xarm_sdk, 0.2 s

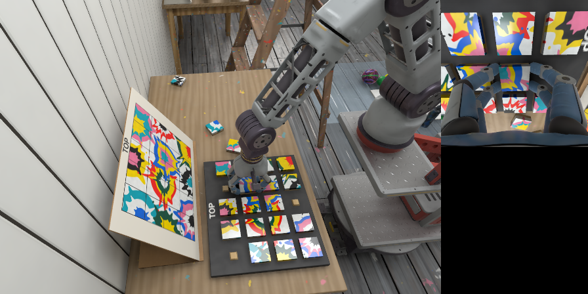R 780 142 33, 0 0 -100, 100 1 0, 47, tips 19 -31 146, 18 32 146, -18 32 146, -18 -30 146. Camera 896 555 746, -5 -62 -78, -100 9 -1
arm.set_servo_cartesian([779.9, 142.1, 32.7, 179.9, -0.1, 90.7])
arm.set_gripper_position(318)
arm.move_thumb(18.6, -31.0, 146.2)
arm.move_index(18.4, 32.2, 146.2)
arm.move_middle(-18.4, 32.0, 146.3)
arm.move_ring(-18.4, -30.1, 145.9)

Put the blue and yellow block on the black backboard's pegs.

arm.set_servo_cartesian([779.5, 141.3, 30.7, 179.4, -0.2, 90.6])
arm.set_gripper_position(322)
arm.move_thumb(18.6, -30.8, 146.4)
arm.move_index(18.4, 32.3, 146.2)
arm.move_middle(-18.4, 33.1, 146.3)
arm.move_ring(-18.4, -30.7, 146.4)
